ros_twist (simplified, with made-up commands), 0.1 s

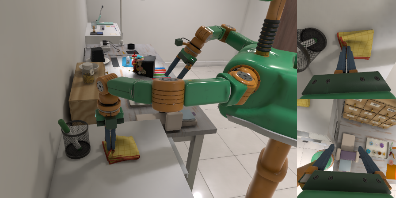R 380 -37 138, 40 30 -86, 75 -65 12, 80. L 385 353 28, 0 0 -100, -65 -76 0, 3. Camera -5 765 523, 46 -74 -49, -84 -55 5

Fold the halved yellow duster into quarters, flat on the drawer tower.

right_twist: {linear: {x: 0.000, y: 0.000, z: 0.000}, angular: {x: 0.00, y: 0.00, z: 0.00}}
right_gripper: {position: 0.080}
left_twist: {linear: {x: 0.000, y: 0.000, z: 0.000}, angular: {x: 0.00, y: 0.00, z: 0.00}}
left_gripper: {position: 0.013}
